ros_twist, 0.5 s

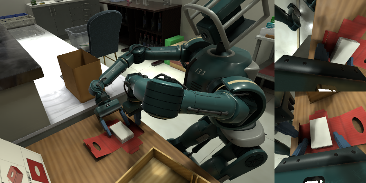R 457 92 16, -46 60 -65, 80 61 0, 86. L 371 69 28, 0 -2 -100, 80 60 -1, 0. Base. Camera 354 718 600, 1 -84 -54, -100 2 -6

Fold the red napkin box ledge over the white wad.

right_twist: {linear: {x: 0.000, y: 0.000, z: 0.000}, angular: {x: 0.00, y: 0.00, z: 0.00}}
right_gripper: {position: 0.086}
left_twist: {linear: {x: 0.011, y: 0.009, z: -0.026}, angular: {x: 0.00, y: 0.00, z: 0.00}}
left_gripper: {position: 0.000}
cmd_vel: {linear: {x: 0.000, y: 0.000}, angular: {z: 0.000}}
